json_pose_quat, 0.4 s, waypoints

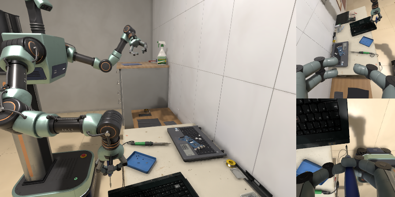R 426 -505 124, -8 23 -97, -99 -9 6, 0, tips 0 -8 128, 12 0 127, -12 11 133. L 627 91 550, 25 -71 -66, -93 0 -36, 26, tips 0 22 130, 12 -21 131, -12 -21 131. Camera 486 -1007 575, 16 94 -30, 98 -17 -1
{"right": {"position": [0.426, -0.505, 0.124], "rotation": [0.057, -0.732, 0.670, 0.106], "gripper": 0.000, "thumb": [0.000, -0.008, 0.128], "index": [0.012, 0.000, 0.127], "middle": [-0.012, 0.011, 0.133]}, "left": {"position": [0.627, 0.091, 0.550], "rotation": [0.146, 0.592, -0.693, 0.385], "gripper": 0.026, "thumb": [0.000, 0.022, 0.130], "index": [0.012, -0.021, 0.131], "middle": [-0.012, -0.021, 0.131]}}

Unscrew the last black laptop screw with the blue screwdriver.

{"right": {"position": [0.429, -0.509, 0.115], "rotation": [0.057, -0.733, 0.670, 0.106], "thumb": [0.000, 0.007, 0.118], "index": [0.012, -0.008, 0.122], "middle": [-0.012, -0.008, 0.121]}, "left": {"gripper": 0.027}}
